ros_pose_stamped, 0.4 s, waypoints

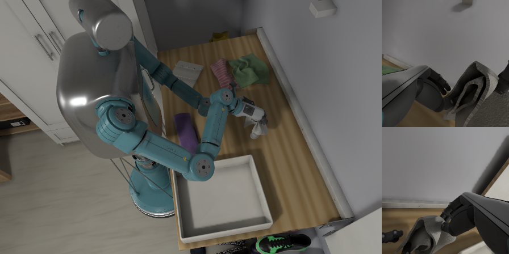R 555 -143 987, 35 16 -92, 73 -66 16, 4, tips 7 39 123, 20 56 125, 5 59 126. L 565 -60 913, 67 -61 -42, -73 -66 -20, 18, tips 15 -29 124, 21 -62 125, 4 -63 126. Base. Camera 252 -715 1915, 2 55 -84, 98 -19 -11
right_pose: {position: {x: 0.5549, y: -0.1428, z: 0.9872}, orientation: {x: 0.891, y: 0.411, z: 0.195, w: 0.001}}
right_gripper: {position: 0.0035}
right_thumb: {thumb_x: 0.0072, thumb_y: 0.0390, thumb_z: 0.1229}
right_index: {index_x: 0.0204, index_y: 0.0560, index_z: 0.1248}
right_middle: {middle_x: 0.0046, middle_y: 0.0591, middle_z: 0.1256}
left_pose: {position: {x: 0.5650, y: -0.0596, z: 0.9126}, orientation: {x: 0.745, y: -0.391, z: 0.522, w: 0.137}}
left_gripper: {position: 0.0181}
left_thumb: {thumb_x: 0.0153, thumb_y: -0.0294, thumb_z: 0.1242}
left_index: {index_x: 0.0212, index_y: -0.0624, index_z: 0.1255}
left_middle: {middle_x: 0.0041, middle_y: -0.0626, middle_z: 0.1255}
base: {forward: 0.0000, left: 0.0000, turn_left: 0.000}

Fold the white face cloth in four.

right_pose: {position: {x: 0.5550, y: -0.1427, z: 0.9875}, orientation: {x: 0.891, y: 0.410, z: 0.195, w: 0.001}}
right_gripper: {position: 0.0000}
right_thumb: {thumb_x: 0.0172, thumb_y: 0.0565, thumb_z: 0.1166}
right_index: {index_x: 0.0199, index_y: 0.0460, index_z: 0.1208}
right_middle: {middle_x: 0.0047, middle_y: 0.0518, middle_z: 0.1222}
left_pose: {position: {x: 0.5649, y: -0.0597, z: 0.9126}, orientation: {x: 0.745, y: -0.392, z: 0.522, w: 0.137}}
left_gripper: {position: 0.0056}
left_thumb: {thumb_x: 0.0154, thumb_y: -0.0358, thumb_z: 0.1242}
left_index: {index_x: 0.0212, index_y: -0.0560, index_z: 0.1255}
left_middle: {middle_x: 0.0041, middle_y: -0.0562, middle_z: 0.1255}
base: {forward: -0.0001, left: 0.0000, turn_left: 0.000}
